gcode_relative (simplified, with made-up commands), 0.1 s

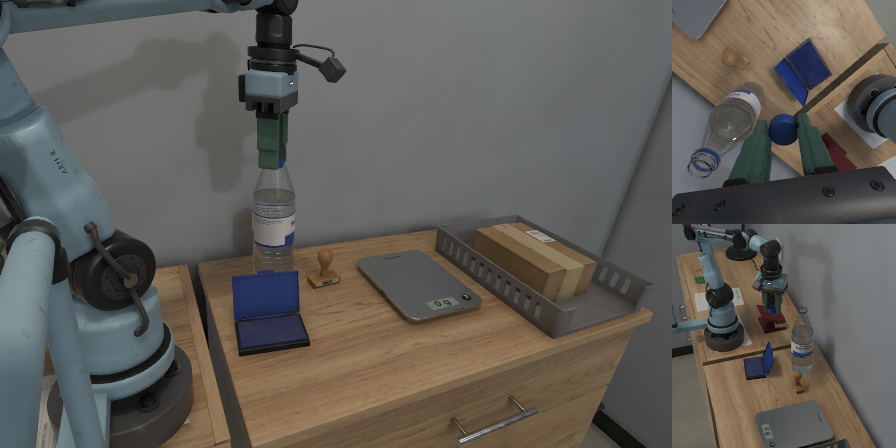R 228 143 275, 0 -1 -100, -55 -83 0, 31. Camera 51 -443 450, 41 81 -42, 91 -41 8

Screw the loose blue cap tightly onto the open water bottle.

G91 G1 X1.3 Y8.3 Z7.1 A0.0 B0.0 C7.4 S0.2
